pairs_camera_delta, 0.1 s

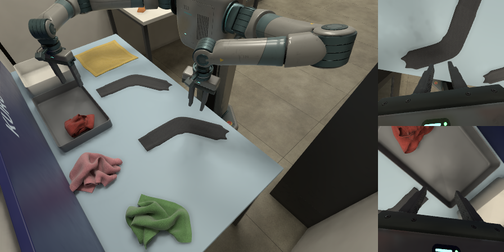R -559 -209 1003, -1 62 79, -97 -21 15, 81. L 31 -87 872, -8 55 83, -90 -40 17, 40. Base. Camera 765, 0 -62 -79

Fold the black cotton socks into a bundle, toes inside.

R: position x=+23 y=-8 z=+8 rotation rx=+0.1 ry=-6.7 rz=-9.4 grip=-5 | L: position x=-33 y=-25 z=+25 rotation rx=-0.4 ry=+0.2 rz=-1.4 | base forward=+0 left=+0 turn_left=+0.0
